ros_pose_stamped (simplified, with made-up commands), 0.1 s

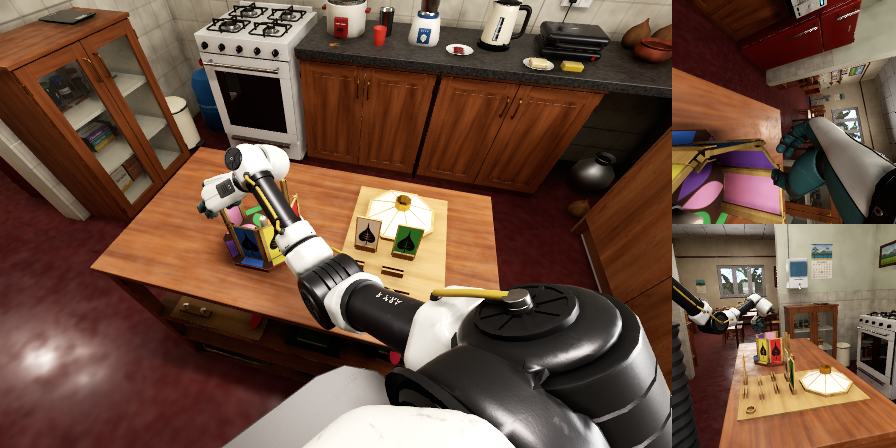R 655 -108 973, 56 5 -83, 4 100 8, 23, tips 15 27 124, 23 66 125, 6 66 125, -10 41 62, -22 40 56. Base. Head -35 50. Camera 56 -47 1542, 52 -37 -77, -58 -82 0
pose: {position: {x: 0.6546, y: -0.1076, z: 0.9731}, orientation: {x: 0.031, y: 0.955, z: 0.034, w: 0.293}}
gripper: {position: 0.0234}
thumb: {thumb_x: 0.0146, thumb_y: 0.0271, thumb_z: 0.1237}
index: {index_x: 0.0230, index_y: 0.0656, index_z: 0.1251}
middle: {middle_x: 0.0060, middle_y: 0.0655, middle_z: 0.1248}
ring: {ring_x: -0.0100, ring_y: 0.0407, ring_z: 0.0616}
little: {little_x: -0.0217, little_y: 0.0399, little_z: 0.0555}
base: {forward: 0.0000, left: 0.0000, turn_left: 0.000}
head: {pan: -0.615, tilt: 0.874}

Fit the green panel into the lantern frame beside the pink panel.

pose: {position: {x: 0.6439, y: -0.1257, z: 0.9952}, orientation: {x: 0.012, y: 0.956, z: 0.040, w: 0.291}}
gripper: {position: 0.0227}
thumb: {thumb_x: 0.0149, thumb_y: 0.0282, thumb_z: 0.1237}
index: {index_x: 0.0229, index_y: 0.0657, index_z: 0.1251}
middle: {middle_x: 0.0059, middle_y: 0.0665, middle_z: 0.1249}
ring: {ring_x: -0.0101, ring_y: 0.0403, ring_z: 0.0636}
little: {little_x: -0.0218, little_y: 0.0401, little_z: 0.0578}
base: {forward: -0.0001, left: 0.0001, turn_left: 0.000}
